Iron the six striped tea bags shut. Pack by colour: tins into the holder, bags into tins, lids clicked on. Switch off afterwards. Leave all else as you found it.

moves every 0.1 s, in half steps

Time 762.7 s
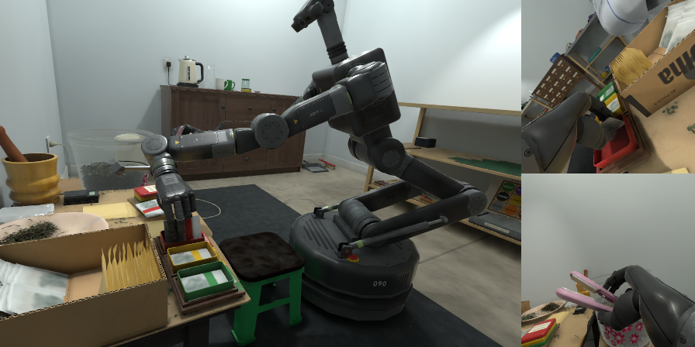C517 R419562545471534411421439502037t512519624i524572625m506571625r490541561l478540555e525554606 L458588397525595481452529583008t515465624i524442625m506442625r490459563l479461557e509532444

L496496511505498503500t500505501i500495500m500496500r500500502l500500502
L494494515505500503500t500503500r500500502l500500502
L494494515t500503500i500497500m500497500
L494496515504500502500r500501501l500500501
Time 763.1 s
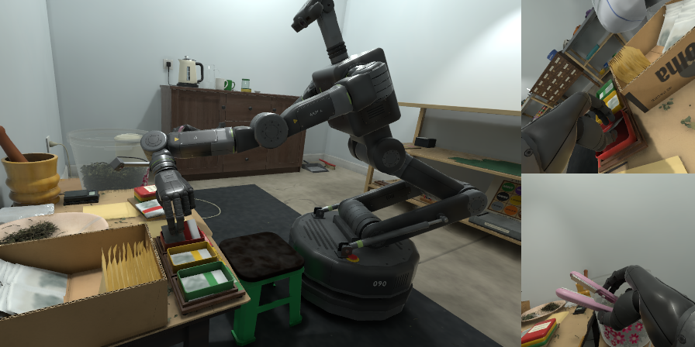C517 R419562545471534411421439502037t512519624i524572625m506571625r490541561l478540555e525554606 L456587400523596484451525583015t515469624i523438625m506438625r490459565l479462559e509531445

L494494515t500503500i500497500m500497500
L495492513502500501500
L498480508502500501500
L503468504
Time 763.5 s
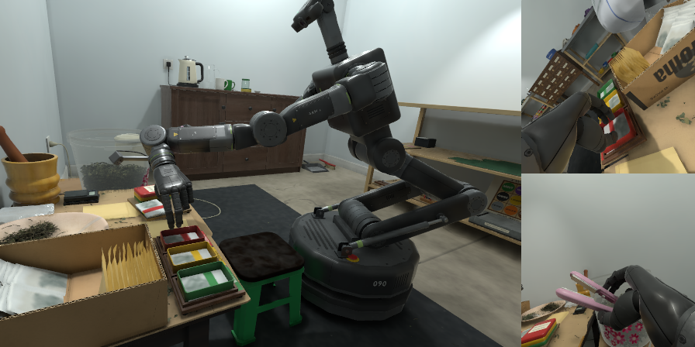C517 R419562545471534411421439502037t512519624i524572625m506571625r490541561l478540555e525554606 L455584402522596486451523584020t515471624i524436625m506436625r490460566l479461559e508531446

L504472500
L503480499
L503490499
hold
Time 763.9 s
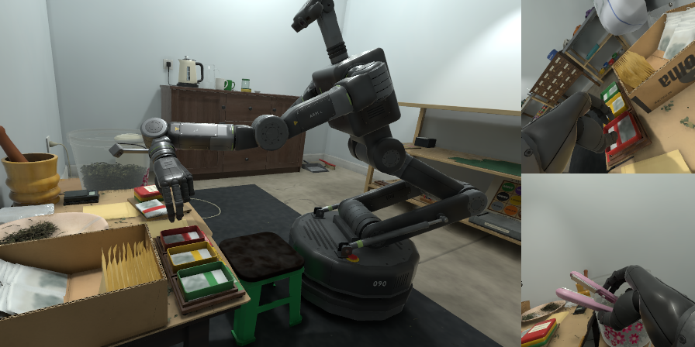C517 R419562545471534411421439502037t512519624i524572625m506571625r490541561l478540555e525554606 L455580402522596486451524584020t515471624i524436625m506436625r490460566l479461559e510533446

hold
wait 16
L496470507502506501500
L492444514502512501500t500503500i500497500m500497500
L489450524504520502500t500508500i500491500m500491500
